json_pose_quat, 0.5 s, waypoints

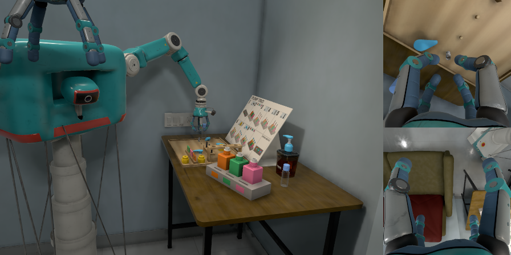R 513 -319 1216, 0 0 -100, 0 100 0, 126, tips 0 -73 123, 72 0 123, 0 72 123, -72 0 123. L 167 696 830, 1 0 -100, 61 -79 0, 36, tips 0 25 123, 25 0 124, 0 -25 123, -24 0 123. Base. Camera 895 -562 1222, -51 82 -26, 84 53 3
{"right": {"position": [0.513, -0.319, 1.216], "rotation": [0.000, 0.000, -1.000, 0.000], "gripper": 0.126, "thumb": [0.000, -0.073, 0.123], "index": [0.072, 0.000, 0.123], "middle": [0.000, 0.072, 0.123], "ring": [-0.072, 0.000, 0.123]}, "left": {"position": [0.167, 0.696, 0.830], "rotation": [0.000, -0.947, -0.321, -0.003], "gripper": 0.036, "thumb": [0.000, 0.025, 0.123], "index": [0.025, 0.000, 0.124], "middle": [0.000, -0.025, 0.123], "ring": [-0.024, 0.000, 0.123]}, "base": [0.000, 0.000, 0.000]}

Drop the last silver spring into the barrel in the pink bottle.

{"left": {"position": [0.167, 0.695, 0.803], "gripper": 0.025, "thumb": [0.000, 0.020, 0.123], "index": [0.019, 0.000, 0.124], "middle": [0.000, -0.020, 0.123], "ring": [-0.018, 0.000, 0.123]}}
